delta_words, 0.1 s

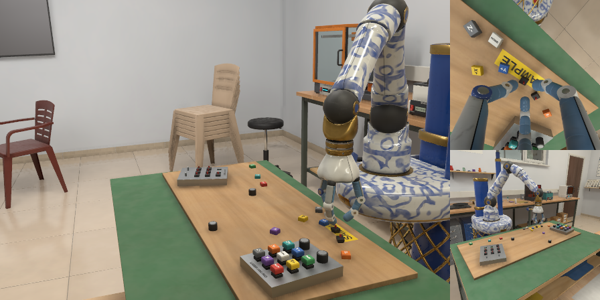R 242 405 917, -1 100 -1, 41 0 -91, 28, tips 0 -22 147, 19 11 146, -19 11 146. Base. Camera 462, -1 25 97, 100 4 0

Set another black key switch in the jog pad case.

R down 3 away 1 open 1t500500500i500500500m500500500 B500500500
